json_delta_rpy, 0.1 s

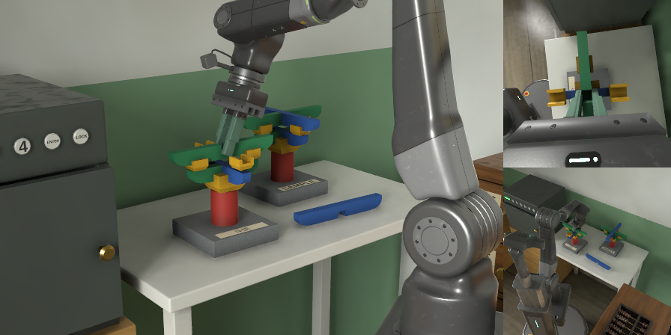R 510 -109 960, 18 34 -92, 88 -48 -1, 18. Base. Camera -103 1054 1310, 41 -87 -28, -90 -43 -1

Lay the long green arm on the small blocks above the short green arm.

{"arm": {"grip": 0.31}}
